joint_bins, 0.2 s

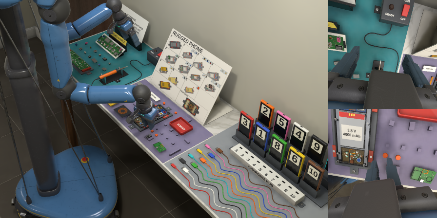R joints 17 -8 105 14 -91 -60, 405 -258 850, 15 20 -97, 70 -71 -4, 20. L joints 9 -14 130 0 -96 18, 401 269 967, 34 6 -94, 45 -89 11, 94. Torso joints 768. Base. Camera 189 -1775 2235, 14 75 -65, 98 -18 0

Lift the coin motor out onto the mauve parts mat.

130 126 128 140 125 102 54 128 128 128 128 128 128 255 128 128 128 128
